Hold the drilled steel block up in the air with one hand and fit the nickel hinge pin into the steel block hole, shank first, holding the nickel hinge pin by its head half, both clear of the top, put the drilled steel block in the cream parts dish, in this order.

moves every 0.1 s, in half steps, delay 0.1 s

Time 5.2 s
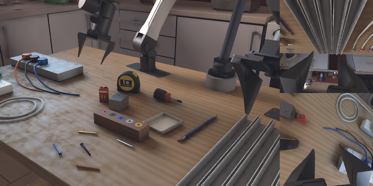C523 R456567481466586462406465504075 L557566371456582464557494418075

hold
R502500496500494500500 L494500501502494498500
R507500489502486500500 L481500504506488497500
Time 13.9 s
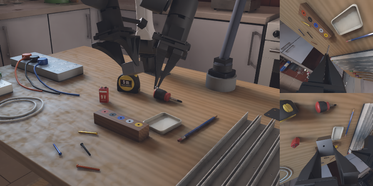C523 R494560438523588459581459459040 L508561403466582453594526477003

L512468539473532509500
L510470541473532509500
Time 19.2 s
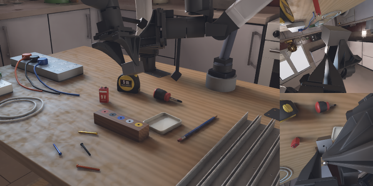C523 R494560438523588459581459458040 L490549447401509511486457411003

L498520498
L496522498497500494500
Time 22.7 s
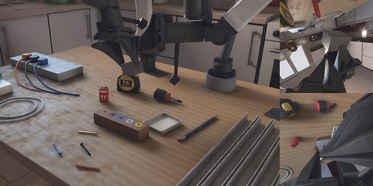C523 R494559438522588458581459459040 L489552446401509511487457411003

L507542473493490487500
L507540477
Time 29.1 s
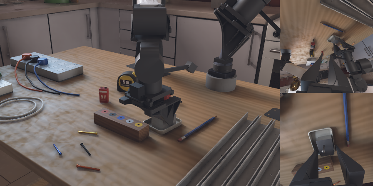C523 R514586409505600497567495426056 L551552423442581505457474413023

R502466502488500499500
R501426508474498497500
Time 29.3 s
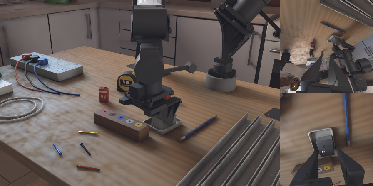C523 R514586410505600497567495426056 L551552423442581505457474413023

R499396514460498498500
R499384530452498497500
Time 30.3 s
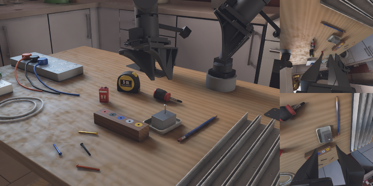C523 R514562420507591460567466434056 L551552423442581505457474413023

hold
hold
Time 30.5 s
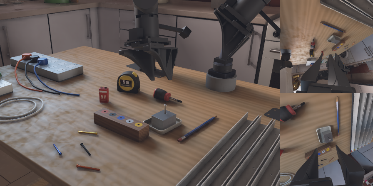C523 R514562421507592460567467434056 L551552423442581505457474413023

hold
hold
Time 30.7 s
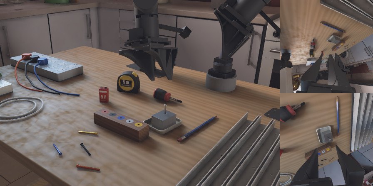C523 R514562421507592460567467434056 L551552423442581505457474413023

hold
hold
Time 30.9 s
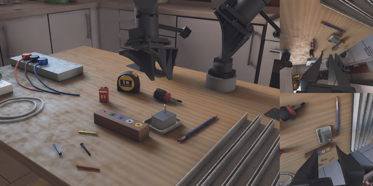C523 R514562421507592460567467434056 L551552423442581505457474413023

done
